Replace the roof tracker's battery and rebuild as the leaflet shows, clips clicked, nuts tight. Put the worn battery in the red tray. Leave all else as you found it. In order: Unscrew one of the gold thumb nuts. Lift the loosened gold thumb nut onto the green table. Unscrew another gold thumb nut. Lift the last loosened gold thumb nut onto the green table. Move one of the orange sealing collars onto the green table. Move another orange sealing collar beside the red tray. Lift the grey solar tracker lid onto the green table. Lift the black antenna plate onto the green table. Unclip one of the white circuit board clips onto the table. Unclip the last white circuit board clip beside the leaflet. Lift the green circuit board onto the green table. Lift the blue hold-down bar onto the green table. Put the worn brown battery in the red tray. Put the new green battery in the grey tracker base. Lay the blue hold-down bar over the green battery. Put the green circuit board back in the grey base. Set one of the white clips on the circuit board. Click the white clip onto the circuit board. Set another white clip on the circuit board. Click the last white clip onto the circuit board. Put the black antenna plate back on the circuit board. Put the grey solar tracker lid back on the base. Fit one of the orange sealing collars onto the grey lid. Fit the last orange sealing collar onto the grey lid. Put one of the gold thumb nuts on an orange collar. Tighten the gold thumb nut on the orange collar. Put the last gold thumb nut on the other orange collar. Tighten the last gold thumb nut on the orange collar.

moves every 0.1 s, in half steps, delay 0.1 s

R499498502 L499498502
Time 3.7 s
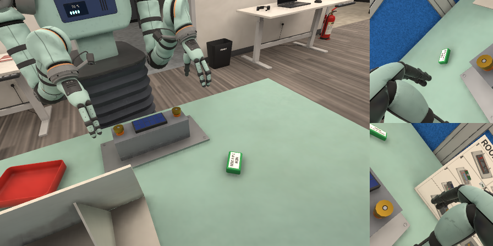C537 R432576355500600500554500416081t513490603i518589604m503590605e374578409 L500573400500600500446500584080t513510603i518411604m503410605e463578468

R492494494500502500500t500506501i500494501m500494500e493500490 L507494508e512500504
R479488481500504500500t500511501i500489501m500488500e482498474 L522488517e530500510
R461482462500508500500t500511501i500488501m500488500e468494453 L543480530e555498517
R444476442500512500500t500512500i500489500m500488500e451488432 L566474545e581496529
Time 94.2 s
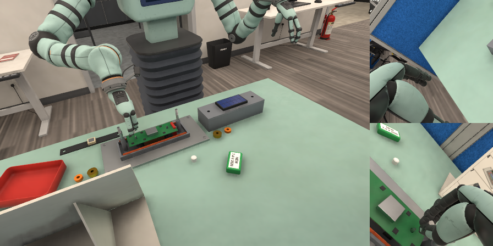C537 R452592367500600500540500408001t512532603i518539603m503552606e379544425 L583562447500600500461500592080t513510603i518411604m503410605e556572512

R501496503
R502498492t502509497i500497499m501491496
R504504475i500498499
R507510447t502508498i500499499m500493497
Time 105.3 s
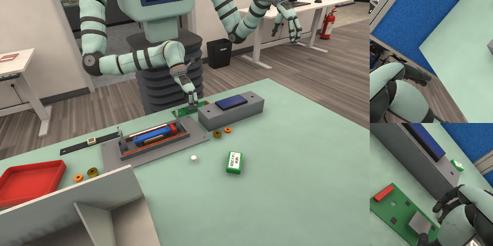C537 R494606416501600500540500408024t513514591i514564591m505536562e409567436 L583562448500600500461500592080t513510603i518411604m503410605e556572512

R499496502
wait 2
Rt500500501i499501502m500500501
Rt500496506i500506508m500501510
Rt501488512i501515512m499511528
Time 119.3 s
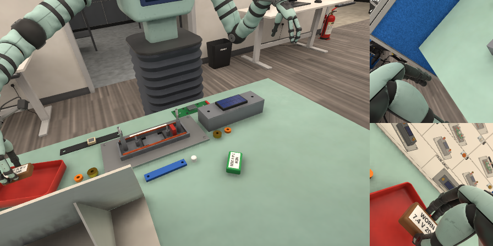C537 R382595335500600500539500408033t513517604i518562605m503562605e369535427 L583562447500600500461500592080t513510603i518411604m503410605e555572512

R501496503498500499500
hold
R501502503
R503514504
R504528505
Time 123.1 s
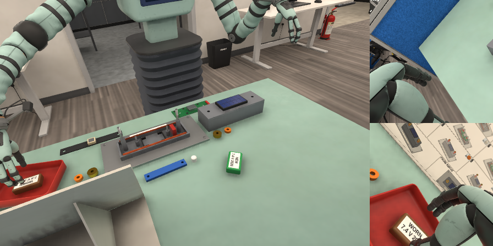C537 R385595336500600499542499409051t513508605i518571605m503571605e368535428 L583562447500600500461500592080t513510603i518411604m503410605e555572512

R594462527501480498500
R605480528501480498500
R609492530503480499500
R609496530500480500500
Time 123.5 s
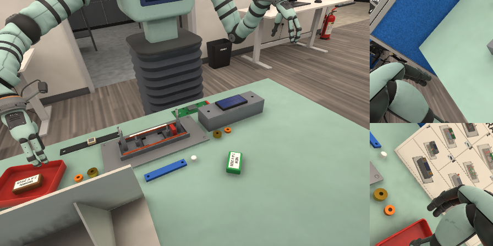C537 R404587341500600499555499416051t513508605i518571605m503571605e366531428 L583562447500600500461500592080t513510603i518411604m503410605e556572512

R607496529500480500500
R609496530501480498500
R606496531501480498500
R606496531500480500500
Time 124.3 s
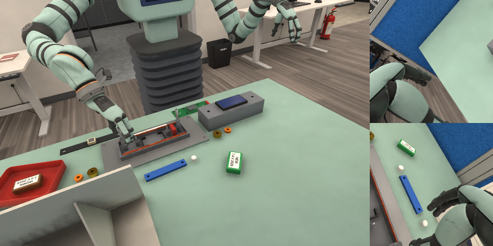C537 R452587353500600500577500437051t513508605i518571605m503571605e382538419 L583562447500600500461500592080t513510603i518411604m503410605e556572512

R607494529498480499500
R606496531498480499500
R604496530500482500500
R605496528500482500500
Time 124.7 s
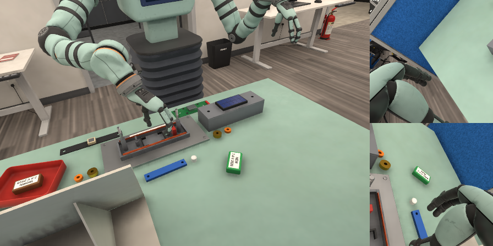C537 R475587360500600500586500449051t513508605i518571605m503571605e396540415 L583562447500600500461500592080t513510603i518411604m503410605e556572512

R601504528500480500500
R598516529501480498500
R583530523499482497500
R554544517498486499500
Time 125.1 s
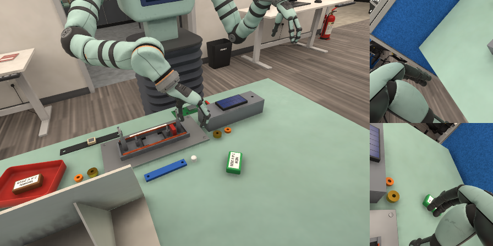C537 R498589366500600501593500463051t513508605i518571605m503571605e415541413 L583562447500600500461500592080t513510603i518411604m503410605e555572512

R528544510498490499500
R511532506498494499500
R501516503
R497504501
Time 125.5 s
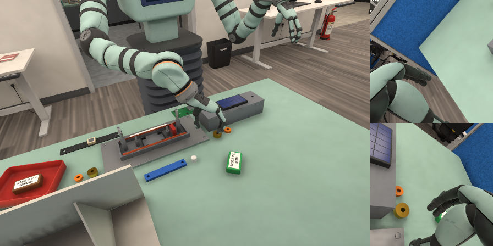C537 R507598368500600500596500471051t513508605i518571605m503571605e425544415 L583562447500600500461500592080t513510603i518411604m503410605e556572513

hold
R497498501
hold
B504501500
B515503500
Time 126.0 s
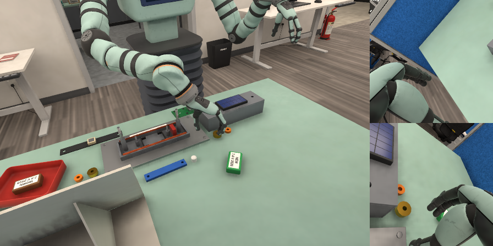C537 R507599368500600500596500471051t513508605i518571605m503571605e425544415 L583562448500600500461500592080t513510603i518411604m503410605e555572513

B530506499
B541508499
B546509499
B544508500
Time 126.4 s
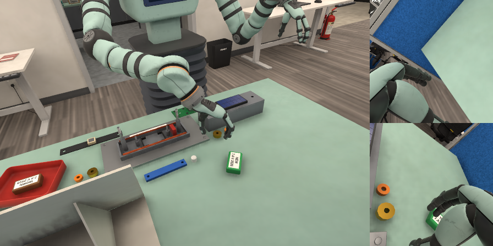C537 R512598359500600499596499471051t513508605i518571605m503571605e433544405 L589561439500600500461500592080t513510603i518411604m503410605e562572502

R498496504500498500500 B535506500
B521504500
hold
hold
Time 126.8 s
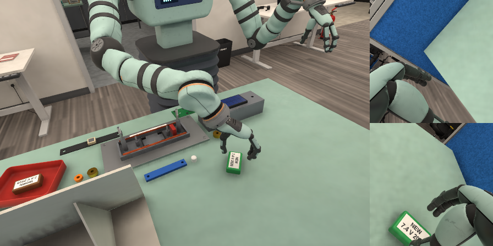C537 R523600344500600501596501471051t513508605i518571605m503571605e440545392 L600563423499600501461499592080t513510603i518411604m503410605e571573490

hold
hold
hold
hold
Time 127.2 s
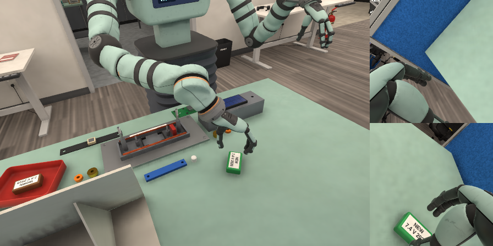C537 R521598347500600500596500471051t513508605i518571605m503571605e441544393 L597561426500600500461500592080t513510603i518411604m503410605e571572490

hold
hold
hold
hold
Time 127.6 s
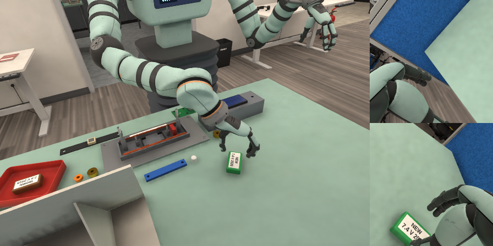C537 R522599345500600500596500471051t513508605i518571605m503571605e441544392 L599562424500600500461500592080t513510603i518411604m503410605e571572490

R498512499
R498526495
R497534496
R497536501
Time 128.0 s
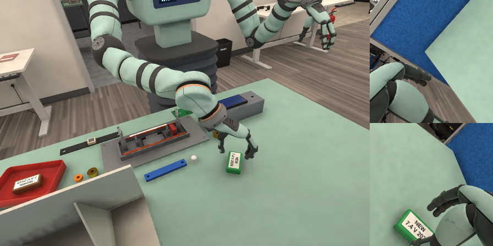C537 R522602345500600500596500471051t513508605i518571605m503571605e442545393 L598562425500600500461500592080t513510603i518411604m503410605e571572490

R498522504
hold
hold
hold
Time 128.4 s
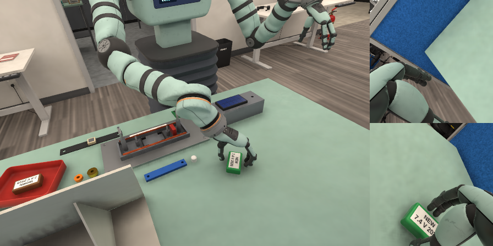C537 R522608345500600500596500471051t513508605i518571605m503571605e444547395 L598562425500600500461500592080t513510603i518411604m503410605e571572490

hold
hold
R497496501
hold
R497496501
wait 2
Rt500504500i500497500m500497500
Rt500509500i500491500m500492500
Rt500512500i500488500m500488500
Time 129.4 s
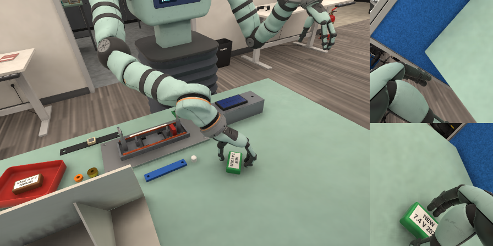C537 R521607344500600500596500471050t513508605i518571605m503570605e444547395 L598562425500600500461500592080t513510603i518411604m503410605e571572490

Rt500503500i500499500m501500500
Rt500506499i500497500m500499500
Rt501510498i500495499m500498499
R499494502t501511498i500493499
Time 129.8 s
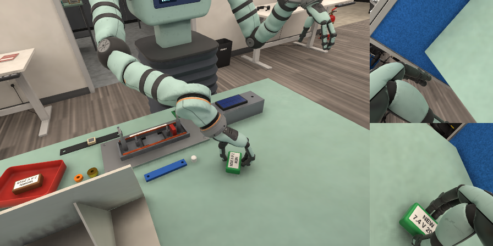C537 R522607344500600500596500471036t513516605i518564605m503565605e444547395 L598562425500600500461500592080t513510603i518411604m503410605e571572490

R499486502t501510498i500492498m500495499
R497476501t500510498
R487464502499510502500
R478456504500522504500i499493499
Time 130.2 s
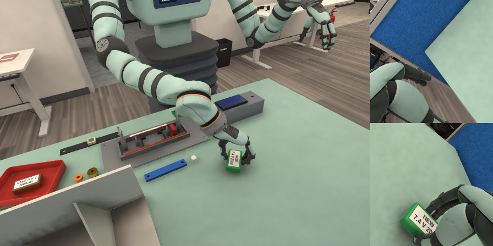C537 R521605344500600500596500471033t513517604i518562605m503563605e443546394 L598562424500600500461500592080t513510603i518411604m503410605e571572490

R463456506502530505500
R451462508502532505500
R442470508502534505500
R437474508503534506500
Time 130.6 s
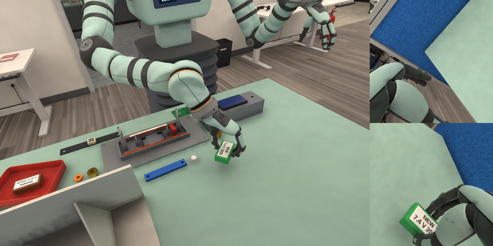C537 R514597345496600500588504452033t513517604i517562605m503563605e432545392 L598562425500600500461500592080t513510603i518411604m503410605e571572490

R435480507503534506500
R435482507503534506500
R437482508503534506500
R437484508502534505500
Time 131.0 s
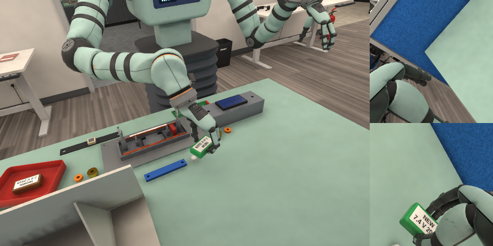C537 R500592347493600504572508431033t513517604i517562605m503563605e420545393 L598562424500600500461500592080t513510603i518411604m503410605e571572490

R437484508501532507500
R440484507503530508500
R447486506503528506500
R457488505503522504500
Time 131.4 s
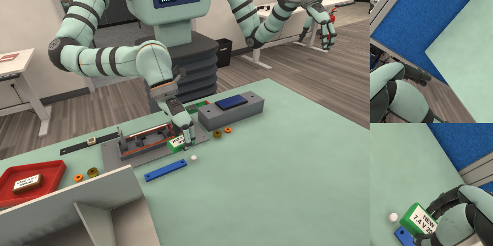C537 R486589348490599507552511415033t513517604i517562605m503563605e410544395 L598562425500600500461500592080t513510603i518411604m503410605e571572490

R470490505503516504500
R480494503501510503500
hold
hold
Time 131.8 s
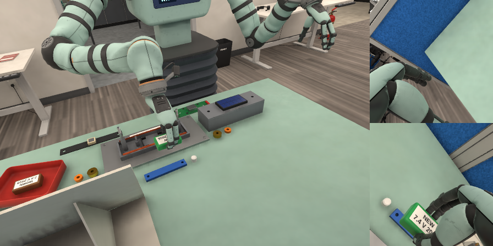C537 R479588349489599509540513410033t513517604i517562605m503563605e406543396 L598562424500600500461500592080t513510603i518411604m503410605e571572490

R499496502
hold
hold
B491498500
B476495501
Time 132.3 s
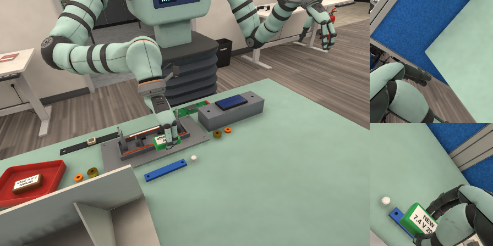C537 R479588349488599510540514409033t513517604i517562605m503563605e406543396 L598562424500600500461500592080t513510603i518411604m503410605e571572490

R494492511 B463491501
B455489501
B453490501
R496496503500502500500 B459491501
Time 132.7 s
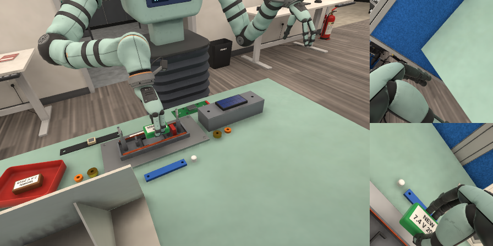C537 R469587364489599509541513410033t513517604i517562605m503563605e397543408 L588562440500600500460500592080t513510603i518411604m503410605e562573503

R506502492 B471493501
B488497501
hold
hold
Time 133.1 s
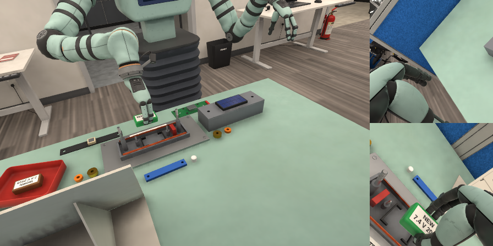C537 R462587372489599509540513409033t513517604i517562605m503563605e391543418 L581561449500600500460500592080t513510603i518411604m503410605e554572512

hold
hold
hold
hold
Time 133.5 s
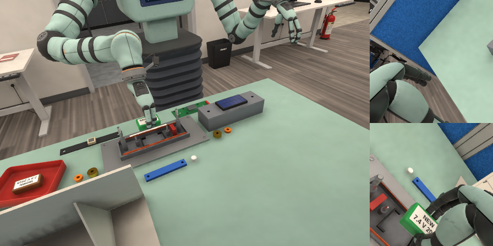C537 R464588371488599510540514409033t513517604i517562605m503563605e390543418 L582562447500600500460500592080t513510603i518411604m503410605e554572513

hold
hold
hold
R501508503
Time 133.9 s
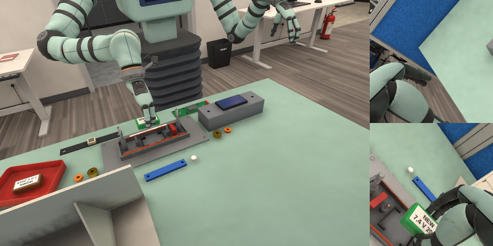C537 R463588371488599510540514409033t513517604i517562605m503563605e390543418 L582562447500600500460499592080t513510603i518411604m503410605e554572512

R499520506
R499532506
R498540504
R501532503
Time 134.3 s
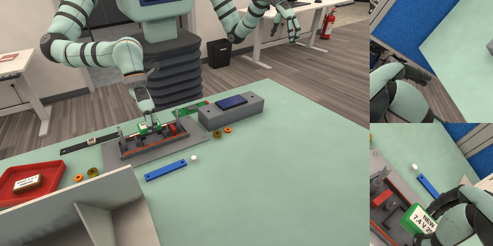C537 R463594371488599510540514409033t513517604i517562605m503563605e391545419 L582562448500600500460500592080t513510603i518411604m503410605e554572513

R502518501
R502506501500500500500
hold
hold
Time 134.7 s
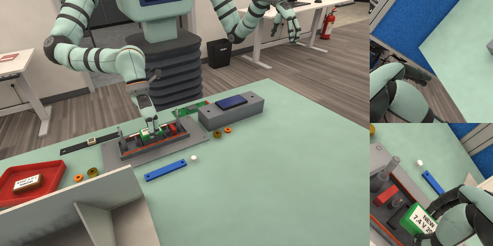C537 R464598371488599510540514409033t513517604i517562605m503563605e392548420 L582562447500600500460500592080t513510603i518411604m503410605e554572512

hold
hold
hold
R498496504
hold
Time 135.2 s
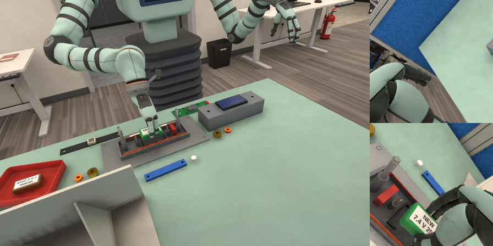C537 R464598371488599510540514409033t513517604i517562605m503563605e392548420 L582562448500600500460500592080t513510603i518411604m503410605e554572513

hold
hold
R501506503
R502514501499500502500
R502514501
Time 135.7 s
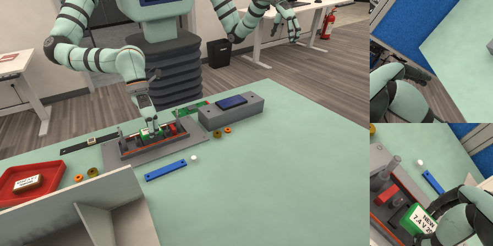C537 R464599372488599510540514409033t513517604i517562605m503563605e392548420 L582562448500600500460500592080t513510603i518411604m503410605e554572513

R501510503
R503504504
R504500505
R500500504504500493500
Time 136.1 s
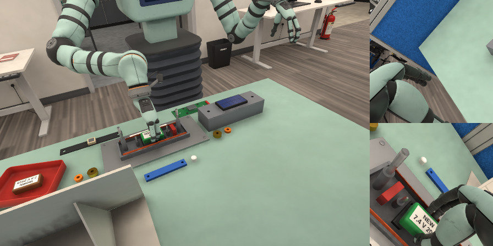C537 R464602372487599510540514409033t513517604i517562605m503563605e393549421 L582562448500600500460500592080t513510603i518411604m503410605e554572512

R497500501505502487500
R497498496503502490500
R500496496500500496500
R500498500491500495500
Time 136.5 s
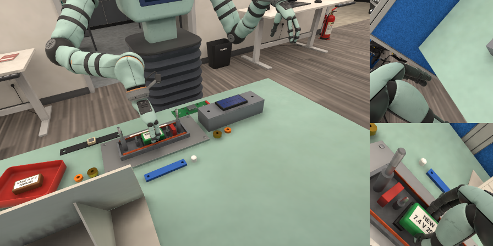C537 R464603371494599512540514409033t513517604i517562605m503563605e392549422 L582562448500600500460500592080t513510603i518411604m503410605e554572513

R497500505483500493500
R496500507483500493500
R496502507488500493500
R497504505493500496500
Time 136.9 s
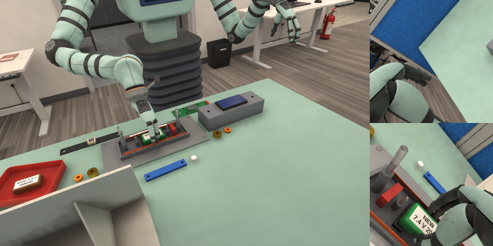C537 R464603371498600503540504409033t513517604i517562605m503562605e389551424 L582562448500600500460500592080t513510603i518411604m503410605e554572513

R498506504
hold
hold
hold
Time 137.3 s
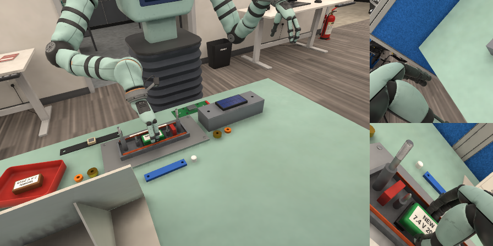C537 R464604372499600500540500409033t513517604i517562605m503562605e388552426 L582562448500600500460500592080t513510603i518411604m503410605e554572512

Rt499509499i501496500m500498500
Rt500503500i500499500m500499500
Rt500499500i500501500m500501500
R499500502t500499500m500501500
Rt500498500i500502500m500503500
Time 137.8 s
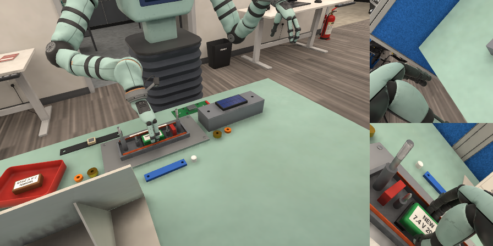C537 R464604372499600500540500408035t513515605i517563605m503562605e388552426 L582562448500600500460500592080t513510603i518411604m503410605e554572512

hold
hold
Rt500497500
R499496502m500504501
R499480502
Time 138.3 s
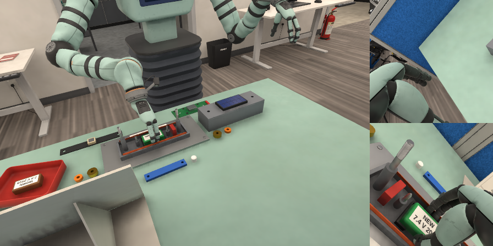C537 R464604372499600500540500408036t513516604i517565605m503563604e388552426 L582562448500600500460500592080t513510603i518411604m503410605e554572512

R501464498t500496500m500504501
R508456481t500498500m500501500
R513458462m500499500
R522478441t500501500
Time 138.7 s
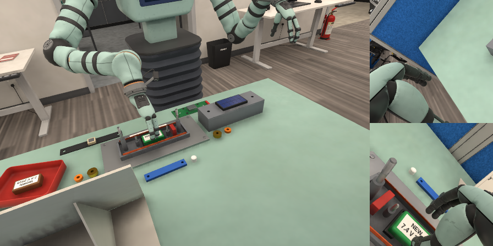C537 R465597369499600500540500408041t512513604i517565605m503566605e388550424 L582562448500600500460500592080t513510603i518411604m503410605e554572512

R528500426
R531512424i500501500
R528518429
R523516440
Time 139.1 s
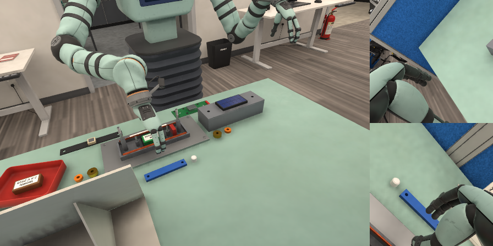C537 R472598353499600501540501409039t513513604i518565605m503565605e400547417 L582562447500600500460500592080t513510603i518411604m503410605e554572512

R517510455
R511506470
R508504481 L498496504
R503500490498500499500
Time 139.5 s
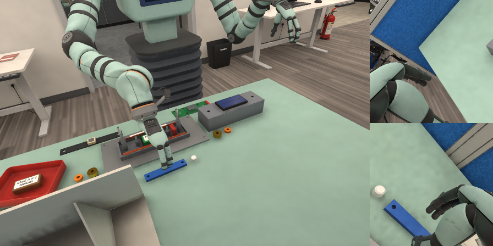C537 R475601343499600501540501408040t513513604i518565605m503565605e411545414 L582562448500600500460500592080t513510603i518411604m503410605e554572513

hold
hold
hold
R499512502498498499500t500501500i500499500m500499500
R501526503t500506500i500496500m500498500
